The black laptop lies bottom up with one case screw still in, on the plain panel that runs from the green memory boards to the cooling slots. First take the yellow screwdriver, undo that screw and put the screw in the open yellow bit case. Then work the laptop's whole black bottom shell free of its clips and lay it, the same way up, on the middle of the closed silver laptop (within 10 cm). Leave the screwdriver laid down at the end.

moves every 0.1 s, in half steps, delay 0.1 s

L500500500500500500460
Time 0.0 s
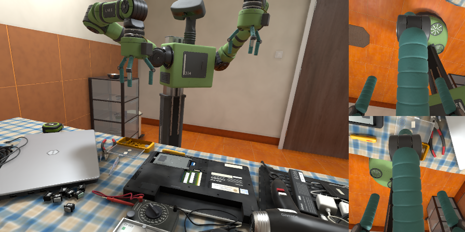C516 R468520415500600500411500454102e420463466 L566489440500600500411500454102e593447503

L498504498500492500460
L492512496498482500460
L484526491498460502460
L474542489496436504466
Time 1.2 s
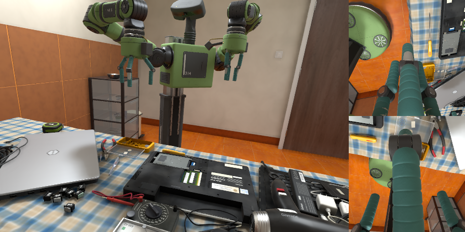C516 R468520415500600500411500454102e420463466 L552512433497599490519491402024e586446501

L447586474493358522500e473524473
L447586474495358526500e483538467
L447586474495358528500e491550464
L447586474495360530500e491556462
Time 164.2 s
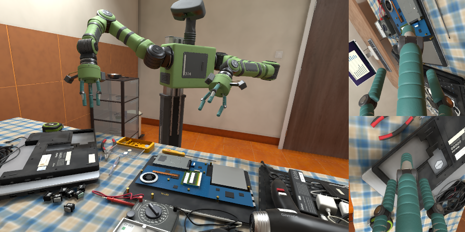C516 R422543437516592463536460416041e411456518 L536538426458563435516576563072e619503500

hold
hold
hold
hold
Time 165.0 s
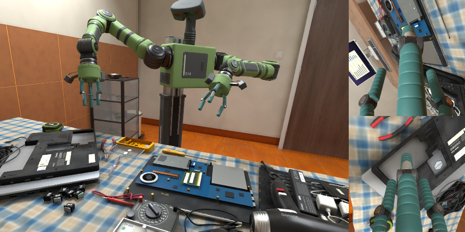C516 R422543437517592463536460416041e411456518 L536538426458563435516576563072e619503500

done
